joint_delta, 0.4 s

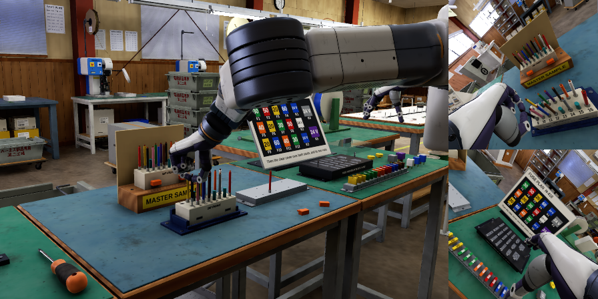R joints 10 139 -50 130 -36 3 155, 356 -471 209, 0 0 -100, 100 0 0, 96, tips 15 -12 123, 21 106 124, 4 106 125, -13 107 122, -28 104 102. L joints 83 64 -100 113 -140 55 -109, 567 287 107, 8 1 -100, -100 -5 -8, 0, tips 18 -37 105, 19 -53 107, 7 -45 63, -10 -42 56, -22 -42 50. Torso joints 698. Base. Camera -24 963 372, 58 -79 -20, -80 -59 2

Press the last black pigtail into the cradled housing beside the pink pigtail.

R498500502500501500501500 L489496498493488493507500t502481488i504517487m500501501r500499500l500500500 B500500500
